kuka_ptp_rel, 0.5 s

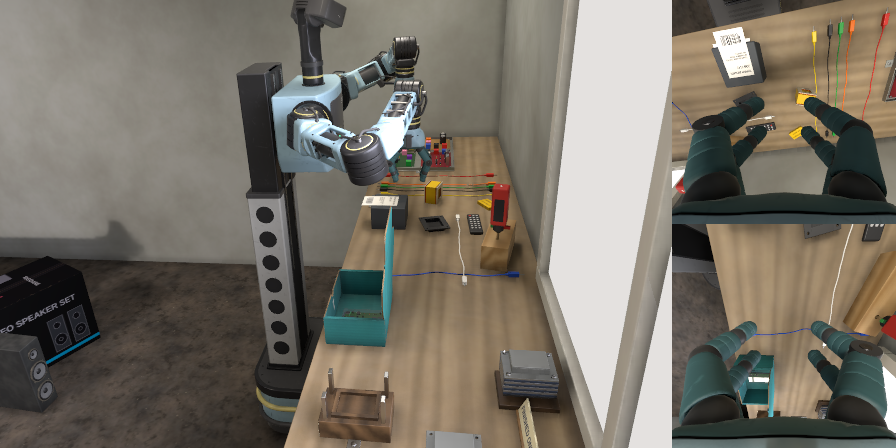R joints 84 55 -68 133 99 -105 77, 333 -166 250, -1 0 -100, 100 4 -1, 55, tips 19 -36 131, 19 36 131, -19 36 131, -19 -36 131. L joints 99 61 -67 135 115 -108 -22, 306 187 317, 0 0 -100, 18 98 0, 40, tips 19 28 131, 19 -28 131, -19 -28 131, -19 28 131. Torso joints 650. Base. Camera 399 -1607 776, -17 89 -42, 99 16 -6

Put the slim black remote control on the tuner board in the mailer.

R: PTP_REL {A1 -4.10, A2 -21.60, A3 -8.61, A4 -25.50, A5 -14.51, A6 6.57, A7 -5.21}
R: GRIP(52.6)
R: SET_thumb({thumb_x 0.0, thumb_y 0.2, thumb_z 0.0})
R: SET_index({index_x 0.0, index_y -0.2, index_z 0.0})
R: SET_middle({middle_x 0.0, middle_y -0.1, middle_z 0.0})
R: SET_ring({ring_x 0.0, ring_y 0.0, ring_z -0.1})
L: PTP_REL {A1 0.09, A2 0.07, A3 0.10, A4 0.23, A5 0.16, A6 0.01, A7 0.19}
L: GRIP(40.6)
